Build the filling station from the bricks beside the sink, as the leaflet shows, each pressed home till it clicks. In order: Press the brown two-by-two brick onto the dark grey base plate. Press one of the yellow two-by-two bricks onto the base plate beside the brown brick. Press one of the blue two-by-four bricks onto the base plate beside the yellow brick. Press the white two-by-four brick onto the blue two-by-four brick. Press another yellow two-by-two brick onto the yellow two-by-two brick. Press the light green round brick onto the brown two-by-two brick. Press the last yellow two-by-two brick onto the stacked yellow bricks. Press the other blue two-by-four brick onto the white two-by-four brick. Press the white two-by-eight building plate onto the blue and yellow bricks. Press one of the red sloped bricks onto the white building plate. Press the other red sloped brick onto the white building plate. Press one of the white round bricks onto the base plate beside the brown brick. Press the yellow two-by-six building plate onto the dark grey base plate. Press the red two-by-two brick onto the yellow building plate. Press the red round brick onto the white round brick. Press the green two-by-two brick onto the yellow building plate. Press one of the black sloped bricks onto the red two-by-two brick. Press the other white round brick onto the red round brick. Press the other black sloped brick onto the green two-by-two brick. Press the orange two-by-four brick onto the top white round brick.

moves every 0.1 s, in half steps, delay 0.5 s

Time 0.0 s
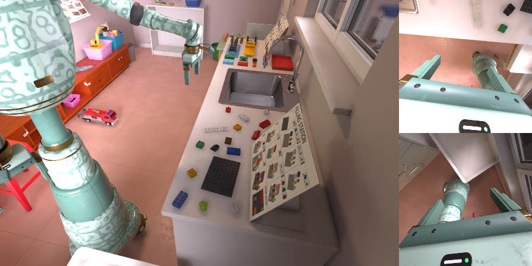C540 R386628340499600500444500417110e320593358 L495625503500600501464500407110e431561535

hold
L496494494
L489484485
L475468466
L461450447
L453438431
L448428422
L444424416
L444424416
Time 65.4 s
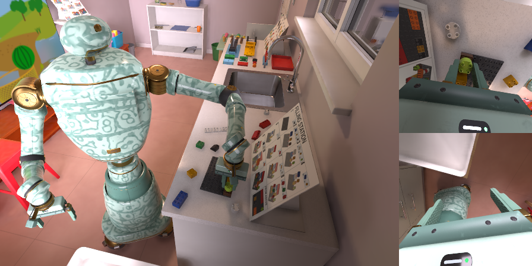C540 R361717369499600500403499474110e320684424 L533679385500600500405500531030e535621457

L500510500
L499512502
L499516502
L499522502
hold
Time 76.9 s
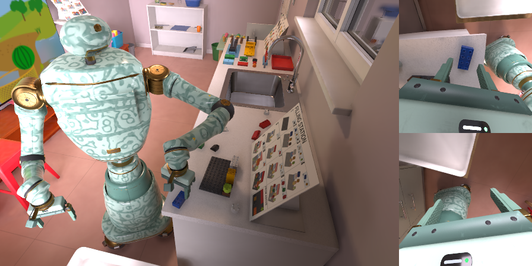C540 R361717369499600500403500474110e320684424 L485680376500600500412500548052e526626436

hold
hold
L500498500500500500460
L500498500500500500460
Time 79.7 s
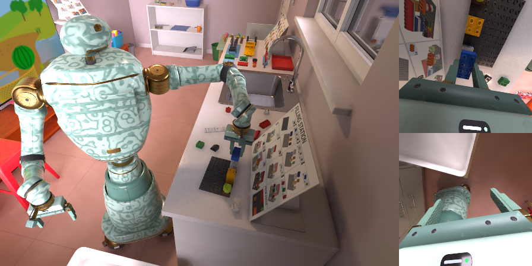C540 R361717369499600500403500474110e320684424 L543670419500600500405499532030e536610490

hold
L499498502
hold
hold
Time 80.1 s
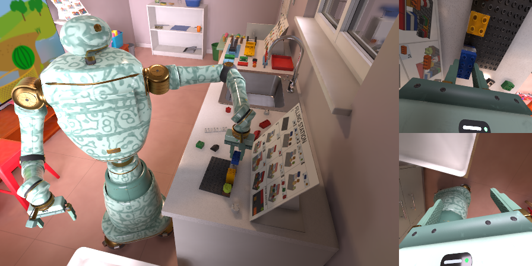C540 R361717369499600500403499474110e320684424 L544674419500600500405500532030e536610490

hold
L497502501
L494506500
L494508500
L497508501
L499512502
L499516502
L499522502
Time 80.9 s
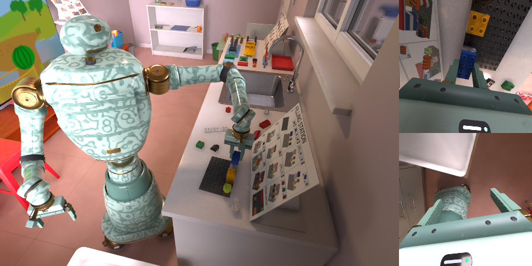C540 R361717369499600500403499474110e320684424 L544675419500600500405500532030e536610490

L499528502
hold
L499520502
hold
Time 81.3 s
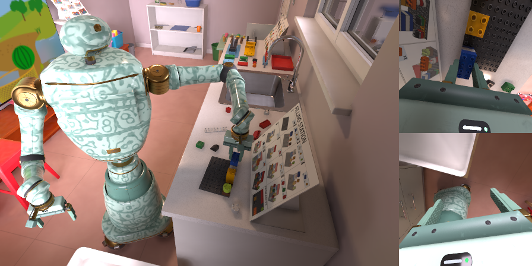C540 R361717369499600500403500474110e320684424 L543676419500600500405500532030e536610490

hold
L499510502
L499502502502500501511
L499500502
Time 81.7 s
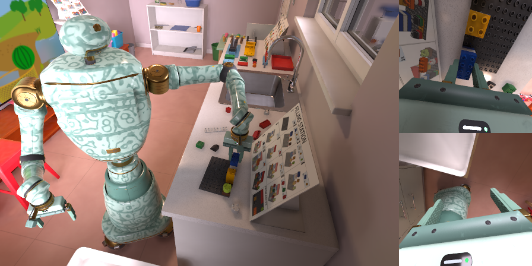C540 R361717369500600500403500474110e320684424 L543677419501600499405501532030e536611490

hold
hold
hold
hold
L500472506
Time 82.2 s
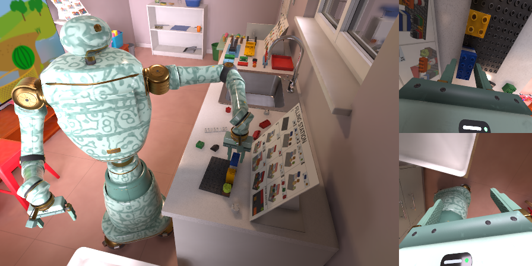C540 R361717369499600500403499474110e320684424 L543678419500600500405500532041e536611490

L497446518500496500500
L491442548500474500500
L488456575500448500503e475474570
L489472584500436500500e468474578
L489488580499434502505e465472570
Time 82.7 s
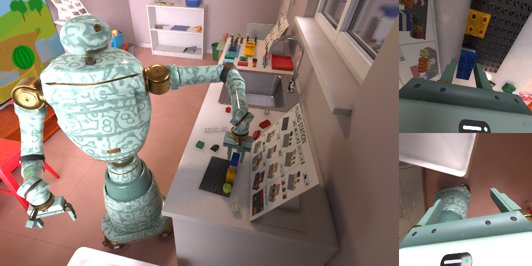C540 R361717369499600500403499474110e320684424 L543678419500600500405500532041e536611490

L489496573501436503500e463470563
L491500570501434503500e462476560
L490500567501434503500
L490500567499436502504
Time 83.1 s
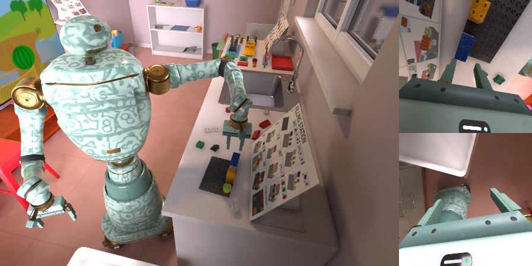C540 R361717369499600500403500474110e320684424 L542667429501600500401501513041e532606500

L490502567500436500500
L488502564502436501500e453478545
L484504565501436503500
L484508565499436502500
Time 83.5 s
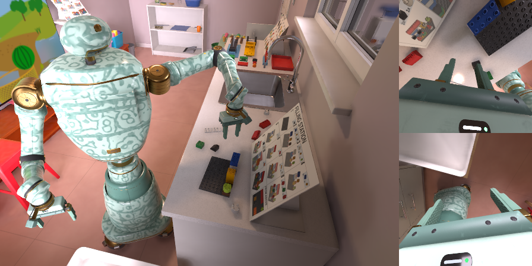C540 R361717369499600500403500474110e320684424 L539665445500600500407500463046e524600515

L479510567500436500500e443476537
L474516569502436501500e442480536
L468528567501438503500e442486535
L467538564500442500500e444494531
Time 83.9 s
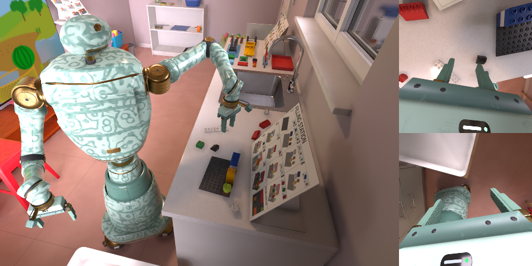C540 R361717369499600500403500474110e321684424 L537665460500600500436500423050e514594526

L475542544500460500500e466506520
L486540522500480500500e492514510
L496526509
hold
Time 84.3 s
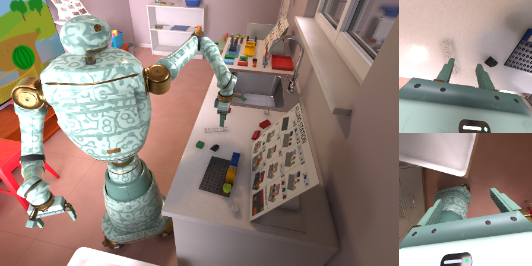C540 R361717369499600500403500474110e320684424 L533668474500600500480500402050e502589535

L500502500
hold
hold
L500498500
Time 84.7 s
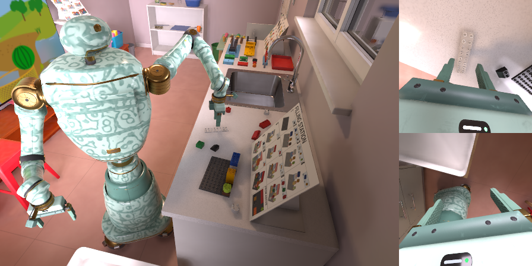C540 R361717369499600500403500474110e320684424 L527677484500600500512500401050e494590540

L500502500500500500491
L501518503
L503536503500498500500
L501540503e513526499
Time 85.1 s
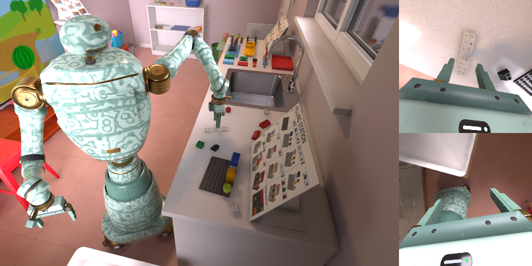C540 R361717369499600500403500474110e321684424 L527678485500600500512500401050e494591540

L501534503e508524501
L499520502
L500506500
hold
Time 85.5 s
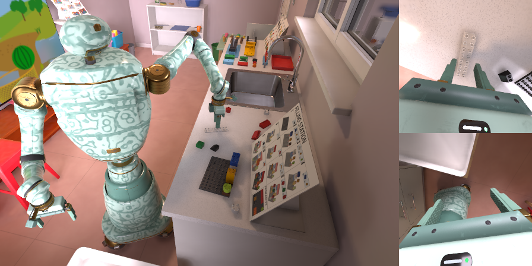C540 R361717369499600500403500474110e321684424 L528681485500600500512500401041e495591540

L500500500
hold
hold
L500500500500500500460
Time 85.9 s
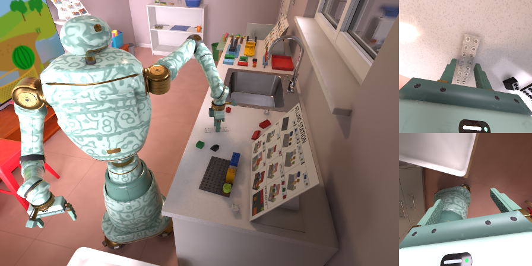C540 R361717369499600500403499474110e320684424 L528687485500600500513500401041e497596540

L500500500500500500460
L500500500500500500475
hold
L500494500
L500474500
L500448494500504500500e487474501
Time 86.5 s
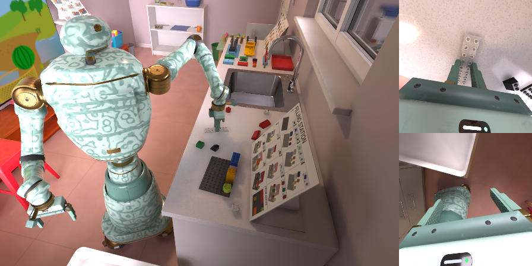C540 R361717369499600500403499474110e320684424 L528687485500600500513500401024e498596540

L504428474500524500500e499470493
L507420451500544500500e517474481
L510438433502556501500e543490470
L515460422499560502500
L515478422499562502500
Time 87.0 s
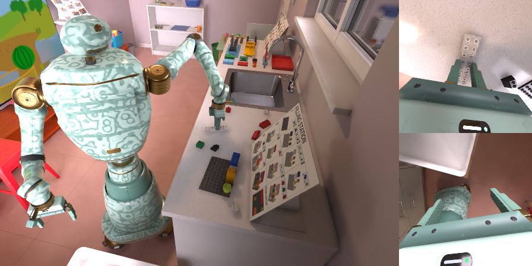C540 R361717369499600500403499474110e320684424 L528684485500600500512500401024e497594540

L512486423500562500500e565522453
L512490425499560497500e561528452
L514492426498562499500e557528450
L514492430500562500500e555530447
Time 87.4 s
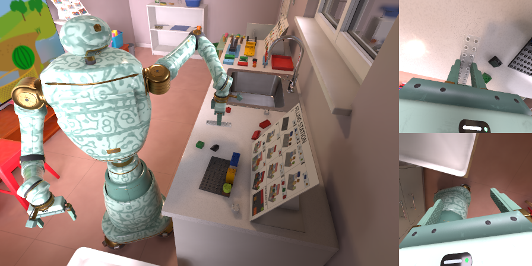C540 R361717369499600500403500474110e320684424 L530669473500600501478501402024e500589536

L512492429500562500500
L512492429498560499500
L513492427498560499500
L514490426499560497500
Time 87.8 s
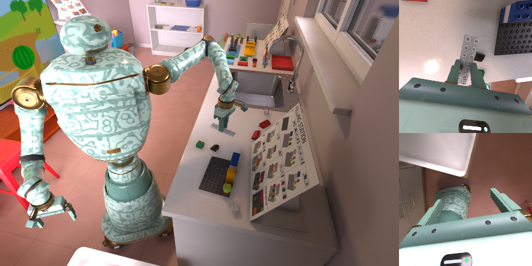C540 R361717369499600500403499474110e320684424 L533666456500600500437500423024e514593526

L512492423499560497500
L513494417498562499500
L514496415500560500500
L513506421499552497500
